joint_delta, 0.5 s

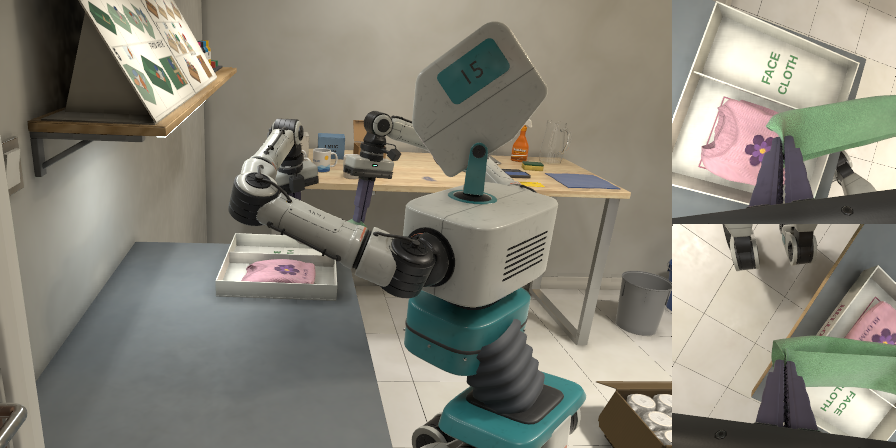R joints 107 30 -81 93 107 -98 -97, 458 -87 135, 4 15 -99, 28 95 15, 3. L joints 110 33 -88 87 109 -92 41, 501 110 135, 8 -19 -98, -27 -95 16, 4. Torso joints 194. Base. Camera -525 1029 632, 65 -68 -33, -71 -70 5

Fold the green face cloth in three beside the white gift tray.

R499426472393464503556501 L480443488350466518314501 B500500500
